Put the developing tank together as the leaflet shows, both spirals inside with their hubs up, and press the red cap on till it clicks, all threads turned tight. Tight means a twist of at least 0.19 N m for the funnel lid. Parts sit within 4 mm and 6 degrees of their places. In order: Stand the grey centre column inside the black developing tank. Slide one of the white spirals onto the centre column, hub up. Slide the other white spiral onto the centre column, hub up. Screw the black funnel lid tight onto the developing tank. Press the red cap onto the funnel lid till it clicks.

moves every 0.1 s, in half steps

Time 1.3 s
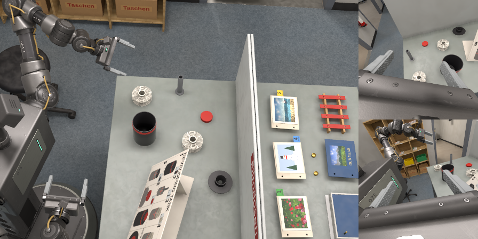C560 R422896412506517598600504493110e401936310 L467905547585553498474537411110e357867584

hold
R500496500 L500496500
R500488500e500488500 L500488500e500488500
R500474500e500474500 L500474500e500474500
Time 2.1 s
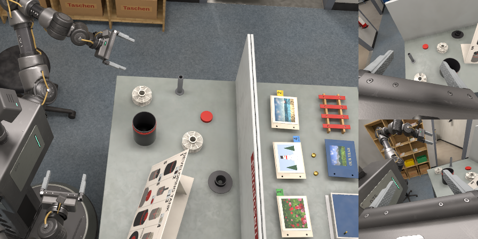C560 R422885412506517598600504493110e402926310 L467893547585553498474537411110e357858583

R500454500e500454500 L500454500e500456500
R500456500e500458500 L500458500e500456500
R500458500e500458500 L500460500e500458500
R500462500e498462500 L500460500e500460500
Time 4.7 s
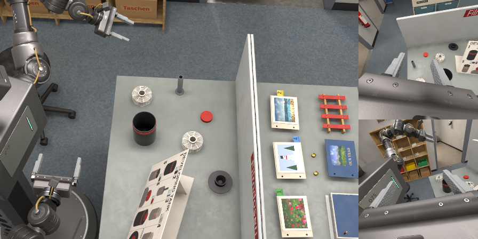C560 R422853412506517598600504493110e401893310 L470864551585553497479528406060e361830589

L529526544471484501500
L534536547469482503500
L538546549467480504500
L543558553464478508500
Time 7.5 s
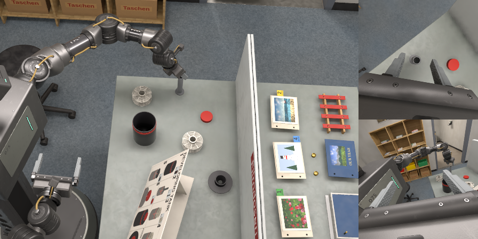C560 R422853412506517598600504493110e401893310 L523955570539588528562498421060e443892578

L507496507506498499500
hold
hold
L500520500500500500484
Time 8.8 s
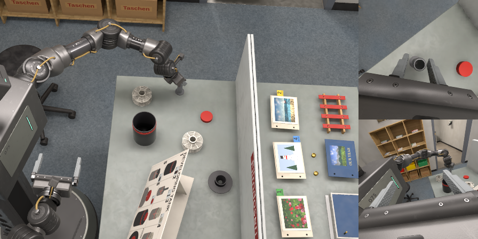C560 R422853412506517598600504493110e401893310 L524971571538587531562500422044e443898576

L500498500500500500460
L500498500500500500460
L500500500500500500470
hold
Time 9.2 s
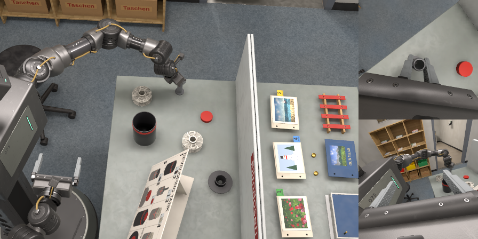C560 R422853412506517598600504493110e401893310 L524971571538587531562500422024e443897576

hold
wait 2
L500478500500506500500
L499454496498512500500
L491420482498522500500
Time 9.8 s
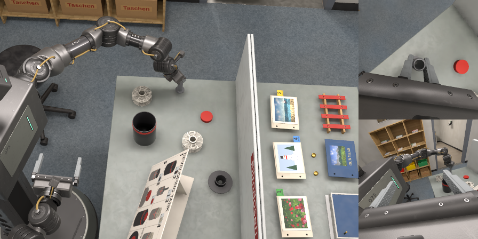C560 R422853412506517598600504493110e401893310 L524965571540587528558500419023e442896577

L478402464500532500500
L462400438502538500500
L449416414500540500500e482454523
L438434395500540502500e489448518
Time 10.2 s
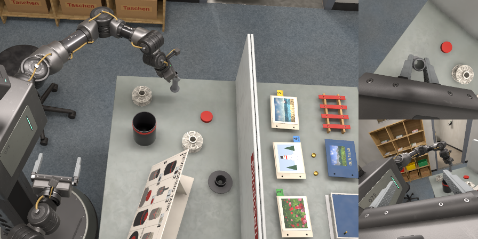C560 R422853412506517598600504493110e401893310 L516947557547586518535500406023e438887583

L430448390500538502500e496450509
L427454385500538502500e506452499
Re500500500 L428456383500538502500e514450490
Re500502500 L427454385500536502500e524444482
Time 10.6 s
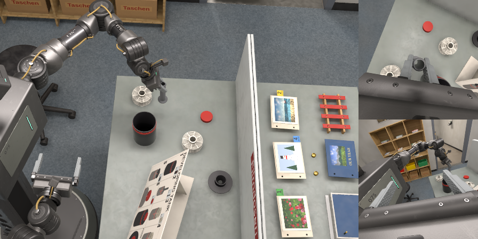C560 R422853412506517598600504493110e401893310 L502938535550587505510500400023e439877583

L427454385500536502500e529436473
L428460392500536502500e533440465
L435468399500534502500e533442463
L446484417500532502500e526452468
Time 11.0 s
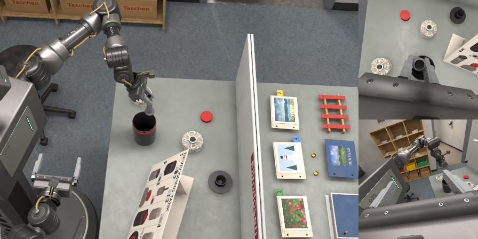C560 R422853412506517598600504493110e401893310 L489930514550587493486500401023e445866577

L460500438500528502500e519466473
L474514463500520502500e508482487
L489518484500512500500
L497514495
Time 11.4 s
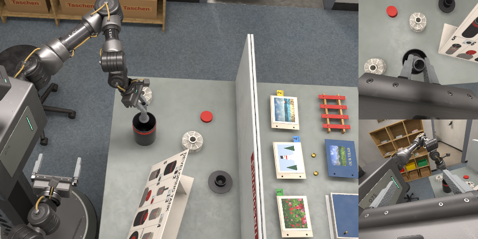C560 R422853412506517598600504493110e401893310 L484933507548587488474501403023e447861574

hold
hold
hold
hold
L500516498e502500500
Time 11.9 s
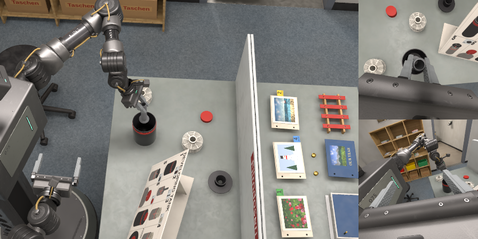C560 R422853412506517598600504493110e401893310 L484933507548587488474501403023e447862574

L500538498e504504499
L500568498e509524497
L500588500
L500600500
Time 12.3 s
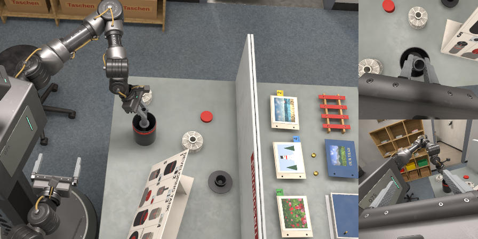C560 R422853412506517598600504493110e401893310 L485945506548587488474501404023e449866573

L500602502
L498594502
L498580502
L498554502
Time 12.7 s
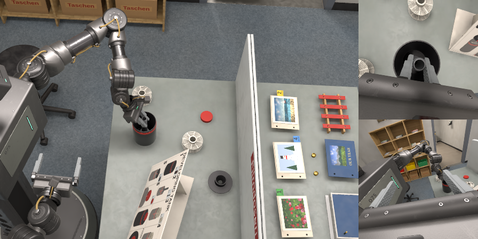C560 R422853412506517598600504493110e401893310 L485964507548587488474501403023e450878573

L498534502
L500522500
L500518500
L500512498
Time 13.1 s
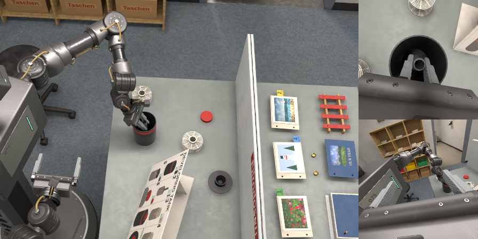C560 R422853412506517598600504493110e401893310 L485970507548587488474501403023e450882573

hold
hold
L500500500500500502516
hold
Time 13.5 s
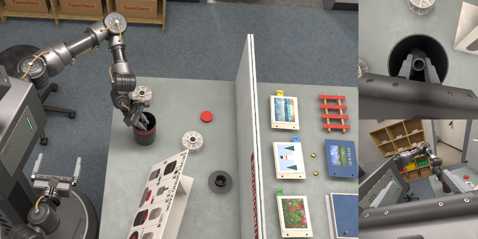C560 R422853412506517598600504493110e401893310 L484970507547587488474500403035e450882573

hold
hold
L500496500
L500480500
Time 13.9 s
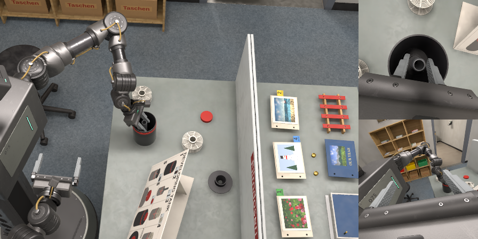C560 R422853412506517598600504493110e401893310 L485970507547587488474500403039e450882573

L500456500500498500500
L508428499500494500500
L521412496500490500524
L548424490500488500500e523448474
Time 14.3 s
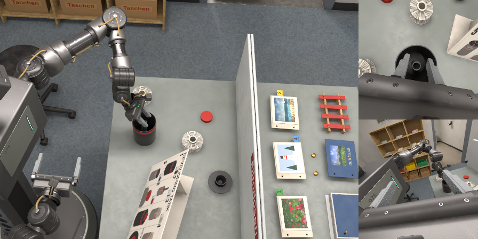C560 R422853412506517598600504493110e401893310 L487955506548587489478500402042e451875572

L575454487500486500500e526462466
L602496484500488500500e536492458
L617528482500488500500e539514450
L621548481500490500500e543524443
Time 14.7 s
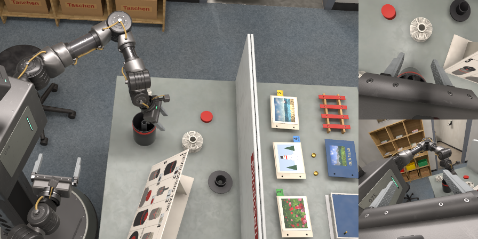C560 R422853412506517598600504493110e401893310 L508956503548587493487500401063e457872564

L621552481500490500500
L613550480500492500500
L603546482500492498500
L580536486500494498500
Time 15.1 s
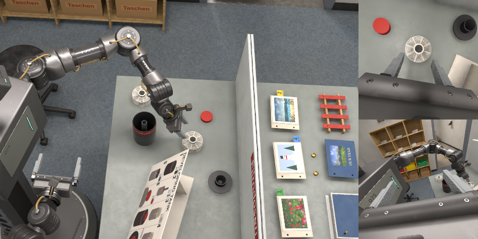C560 R422853412506517598600504493110e401893310 L530965500548588497493500400063e465878551

L552524491500496498500
L525512496
L508504499
hold
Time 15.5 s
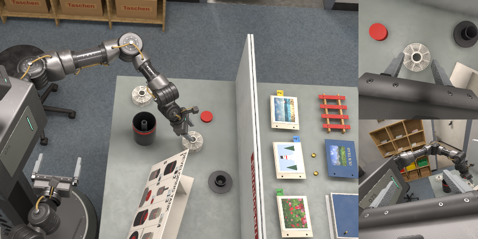C560 R422853412506517598600504493110e401893310 L535968499549587497494500400063e468880546

hold
hold
L500506500501498508489
L502512500501498518500
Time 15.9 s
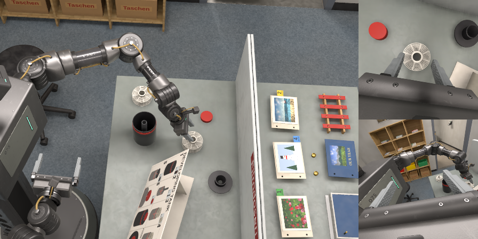C560 R422853412506517598600504493110e401893310 L535968499546589498495500400059e468880545

L506522499502500533500
L506530499502502545500
L504530499504500545500
L502526498503498541500e526514379
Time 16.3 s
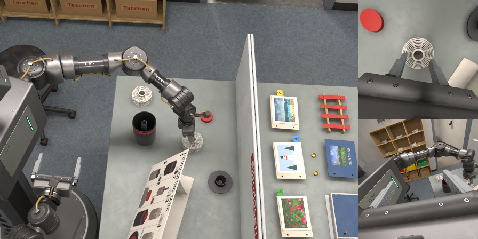C560 R422853412506517598600504493110e401893310 L536974499519598499494500400052e473882530

L502522498504498535500e517522361
L504526501501500527500e507546359
L502534500501500518500e490572372
L502536498500500510500e485568416
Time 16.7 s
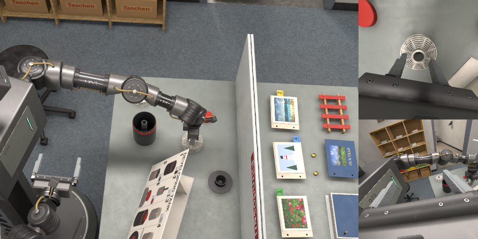C560 R422853412506517598600504493110e401893310 L536980499501600500494500400052e474891503

L505530497501500504460e489544459
L504520503500500500460
L499510504500500500460
L500502502500498500461
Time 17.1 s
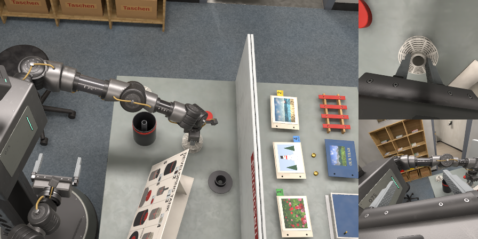C560 R422853412506517598600504493110e401893310 L537984499500600500494500400034e473896499

L500500500
hold
hold
hold
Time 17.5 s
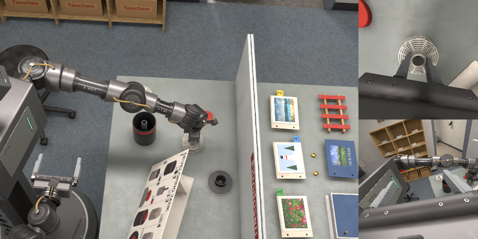C560 R422853412506517598600504493110e401893310 L537984498500600500495500400034e473897498

hold
hold
hold
L498482500
L498460500
